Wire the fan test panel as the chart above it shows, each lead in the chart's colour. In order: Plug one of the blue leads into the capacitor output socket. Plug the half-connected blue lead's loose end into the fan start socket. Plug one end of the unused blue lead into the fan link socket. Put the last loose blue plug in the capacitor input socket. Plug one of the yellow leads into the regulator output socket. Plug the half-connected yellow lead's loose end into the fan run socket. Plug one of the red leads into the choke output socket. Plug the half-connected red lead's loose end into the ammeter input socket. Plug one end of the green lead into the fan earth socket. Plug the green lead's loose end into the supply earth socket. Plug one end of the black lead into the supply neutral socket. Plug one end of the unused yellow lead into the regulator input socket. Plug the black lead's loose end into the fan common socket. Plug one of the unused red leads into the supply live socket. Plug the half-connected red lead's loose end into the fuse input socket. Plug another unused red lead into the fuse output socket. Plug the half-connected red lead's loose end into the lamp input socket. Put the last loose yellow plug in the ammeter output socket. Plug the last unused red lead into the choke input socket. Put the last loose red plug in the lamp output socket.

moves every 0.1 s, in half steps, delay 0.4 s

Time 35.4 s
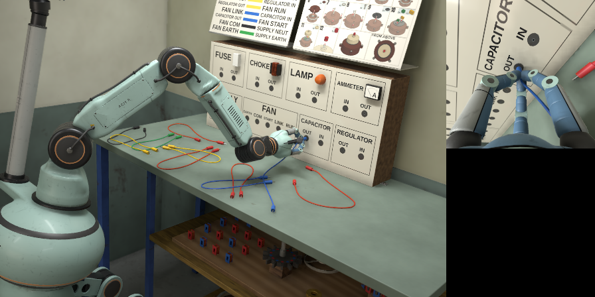C519 R572632663571507570489599500000t500493646i506505647m493506647e468564614

R515502516
R503502499
R498502495
R497502496
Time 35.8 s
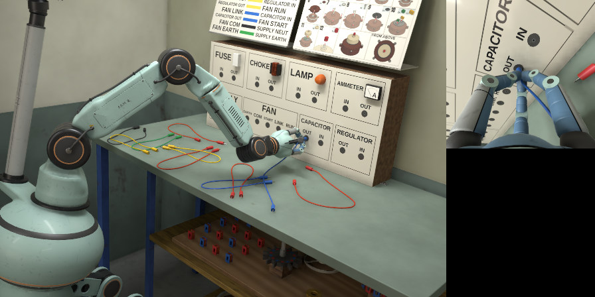C519 R573632665571507570489599501000t500494646i506506646m493507646e469565614

R499502497
R499502497t500513494i485490490m515489490
Rt500511495i488491492m512491492
Rt500513493i486491490m514490490
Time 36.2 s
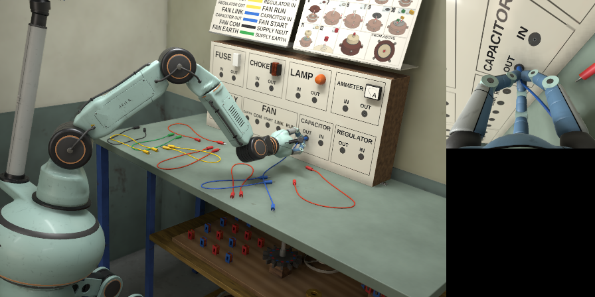C519 R573632664571507570489599500000t500493646i506505646m493506647e469564614

Rt500509496i491493494m509492494
Rt500506496i493495495m507494495
Rt500498499i501499498m499498498
Rt500489499i510504499m491503499
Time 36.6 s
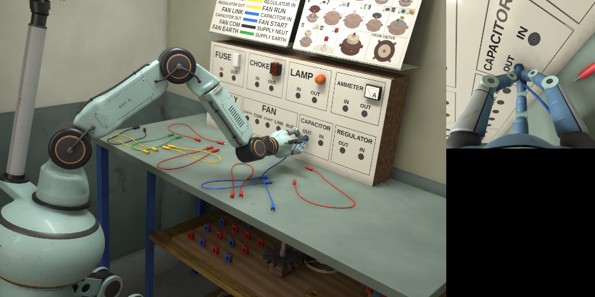C519 R572632664571507570489599501000t500493647i506505647m493506647e469564614

R501500498t500488500i512506500m489505500
Rt500489500i511506501m490505501
Rt500495500
Rm498501500
Ri500501500
hold
